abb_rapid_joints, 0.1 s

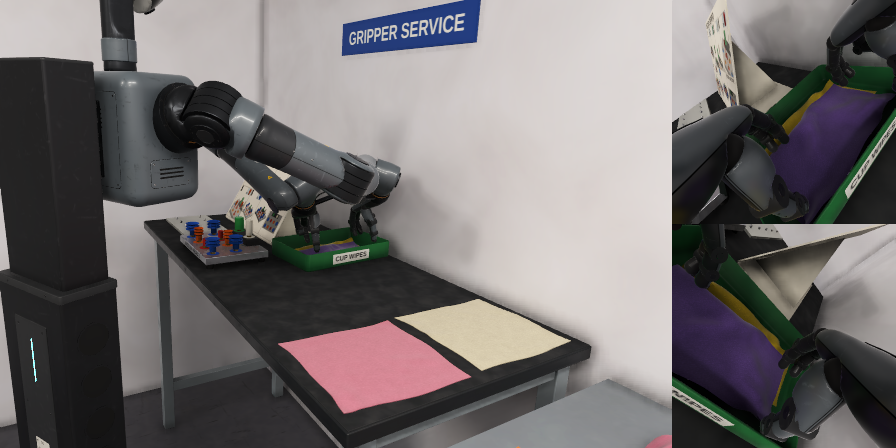R joints 46 48 -43 75 83 -54 -49, 692 -227 69, 18 -7 -98, 41 91 1, 62, tips 17 8 124, 27 86 125, 6 86 124, -13 41 66. L joints 86 3 -101 81 55 -91 153, 529 -151 66, 18 -10 -98, -70 -71 -6, 67, tips 17 -5 123, 27 -88 125, 6 -88 124, -13 -40 67. Torso joints 720. Base. Camera -612 -919 452, 83 51 -24, 53 -85 4
T_ROB_R: MoveAbsJ [46.0,47.6,-43.1,74.9,82.9,-54.4,-49.1], vmax, fine, tool0;
T_ROB_R: g_MoveTo 61.7;
T_ROB_R: Set_thumb [16.9,7.6,123.8];
T_ROB_R: Set_index [27.1,85.7,124.6];
T_ROB_R: Set_middle [5.6,85.7,124.4];
T_ROB_R: Set_ring [-13.1,40.6,66.3];
T_ROB_L: MoveAbsJ [86.5,2.6,-101.4,80.7,54.6,-90.8,153.2], vmax, fine, tool0;
T_ROB_L: g_MoveTo 66.9;
T_ROB_L: Set_thumb [16.8,-4.5,123.3];
T_ROB_L: Set_index [27.3,-87.9,124.8];
T_ROB_L: Set_middle [5.6,-87.9,124.5];
T_ROB_L: Set_ring [-13.1,-40.1,66.7];
Set_torso [719.7];
Set_base [0.0,0.0,0.0];

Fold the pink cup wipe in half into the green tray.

T_ROB_R: MoveAbsJ [46.7,48.9,-42.4,76.9,83.0,-55.8,-47.4], vmax, fine, tool0;
T_ROB_R: g_MoveTo 62.7;
T_ROB_R: Set_thumb [16.9,7.1,123.8];
T_ROB_R: Set_index [27.3,86.6,125.0];
T_ROB_R: Set_ring [-13.5,40.5,65.5];
T_ROB_L: MoveAbsJ [87.7,4.1,-99.5,82.9,55.3,-92.6,152.6], vmax, fine, tool0;
T_ROB_L: g_MoveTo 66.8;
T_ROB_L: Set_thumb [16.8,-5.2,123.3];
T_ROB_L: Set_index [27.1,-88.1,124.8];
T_ROB_L: Set_middle [5.6,-88.1,124.5];
T_ROB_L: Set_ring [-13.3,-39.9,66.4];
